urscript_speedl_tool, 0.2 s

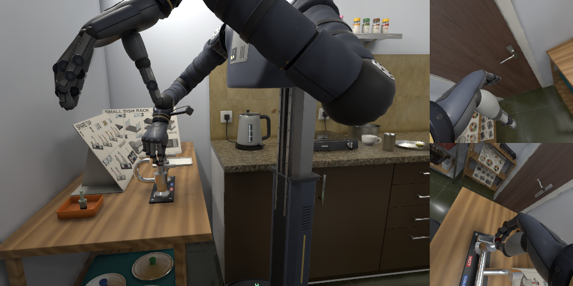R -195 257 862, -1 100 0, -18 0 -98, 5, tips 15 36 124, 23 57 126, 6 55 124, -10 40 66, -22 39 60. L -143 16 376, 0 100 0, 94 0 35, 96, tips 15 12 123, 21 -106 124, 4 -106 125, -13 -107 122, -28 -104 102. Base. Camera 392, 0 22 98, 100 1 0

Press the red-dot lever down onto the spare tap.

speedl(in_tool([-0.001, -0.001, -0.030, -0.01, 0.01, 0.00]), a=5) # right
rq_move(240) # right
set_thumb([0.000, 0.000, 0.000]) # right
set_index([0.000, 0.000, 0.000]) # right
set_middle([0.001, 0.007, 0.004]) # right
set_ring([0.000, 0.000, 0.000]) # right
set_little([0.000, 0.000, 0.000]) # right
speedl(in_tool([0.000, 0.000, 0.000, 0.00, 0.00, 0.00]), a=5) # left
rq_move(0) # left
set_thumb([0.000, 0.000, 0.000]) # left
set_index([0.000, 0.000, 0.000]) # left
set_middle([0.000, 0.000, 0.000]) # left
set_ring([0.000, 0.000, 0.000]) # left
set_little([0.000, 0.000, 0.000]) # left
set_base([0.000, 0.000, 0.00])
